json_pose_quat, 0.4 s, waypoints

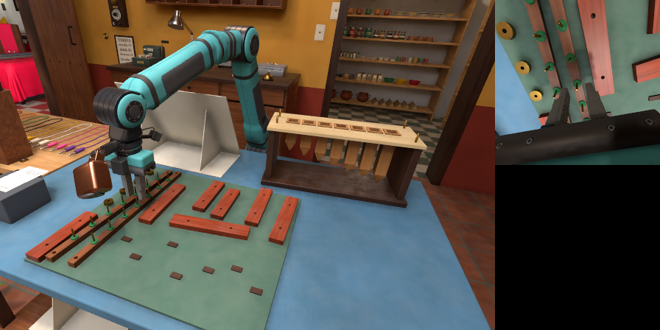R 773 -346 845, 0 0 -100, 29 96 0, 27. Base. Camera 1351 -55 1248, -88 -1 -47, -3 100 4
{"arm": {"position": [0.773, -0.346, 0.845], "rotation": [0.001, -0.148, -0.989, -0.001], "gripper": 0.027}, "base": [0.000, 0.000, 0.000]}

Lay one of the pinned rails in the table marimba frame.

{"arm": {"position": [0.773, -0.347, 0.802]}}
